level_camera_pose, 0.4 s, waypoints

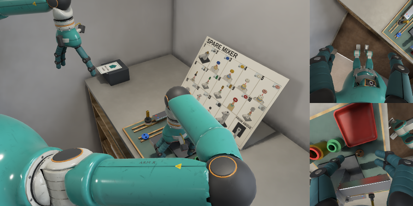R 53 640 525, 0 100 0, -96 0 -27, 72, tips 0 -50 145, 12 39 141, -12 39 141. L -289 433 754, 0 100 0, 89 0 -45, 126, tips 0 75 145, 12 -74 147, -12 -74 147. Base. Camera 714, -2 62 78, 100 3 0
R513660381500600500404500473072t500500500i500500500m500500500 L428608438500600500589500455126t500500500i500500500m500500500 B500500500

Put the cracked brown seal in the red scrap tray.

R513660381500600500404500473048t500517487i500490489m500491489
